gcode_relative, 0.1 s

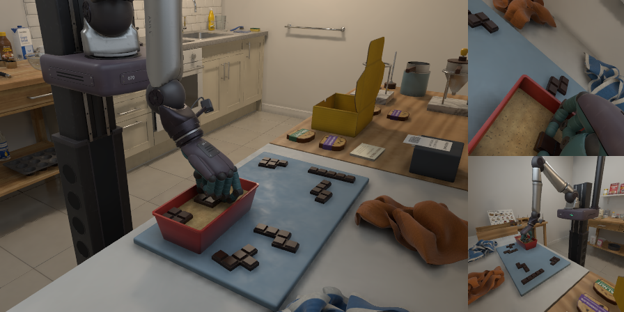R 467 -105 52, -1 -1 -100, 100 5 -1, 10, tips 17 30 107, 18 63 108, 6 45 62, -10 43 56, -22 42 51. Base. Camera 869 -644 450, -51 76 -40, 83 56 1

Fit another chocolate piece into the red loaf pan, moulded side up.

G91 G1 X0.0 Y0.0 Z0.0 A0.0 B0.0 C0.0 S8.0
M100 (thumb) 0.0 -2.5 1.0
M100 (index) -0.5 3.5 1.1
